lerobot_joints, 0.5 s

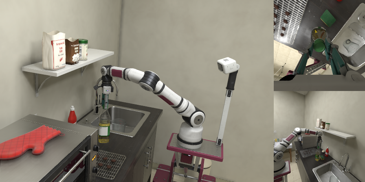R joints 52 52 -70 76 48 83 121, 238 -596 277, 0 -1 -100, -86 -51 1, 35. Torso joints 490. Camera 1806 56 953, -92 -25 -31, -29 95 8
{"j1.pos": 51.8, "j2.pos": 52.0, "j3.pos": -69.5, "j4.pos": 76.0, "j5.pos": 48.0, "j6.pos": 82.7, "j7.pos": 121.0, "grip.pos": 29, "t1.pos": 490.3}

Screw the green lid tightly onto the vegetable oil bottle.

{"j1.pos": 51.7, "j2.pos": 51.9, "j3.pos": -69.5, "j4.pos": 76.2, "j5.pos": 48.0, "j6.pos": 82.5, "j7.pos": 120.9, "grip.pos": 50, "t1.pos": 490.4}
